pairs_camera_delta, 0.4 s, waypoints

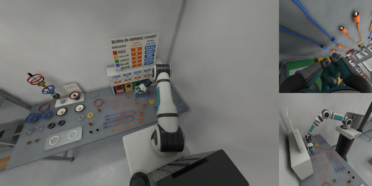R -24 -2 1112, -62 55 56, -78 -38 -49, 45, tips 0 33 67, -11 14 90, 17 23 146, -17 23 146, 17 5 83. Base. Camera 918, 0 -61 -80

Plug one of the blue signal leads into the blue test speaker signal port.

position x=+6 y=+16 z=+23 rotation rx=-4.1 ry=+0.9 rz=-0.1 grip=-3 thumb thumb_x=+0 thumb_y=-3 thumb_z=+31 index index_x=+17 index_y=-16 index_z=-67 middle middle_x=+0 middle_y=+0 middle_z=+0 ring ring_x=+0 ring_y=+0 ring_z=+0 little little_x=-21 little_y=+0 little_z=-64 | base forward=+0 left=+0 turn_left=+0.0
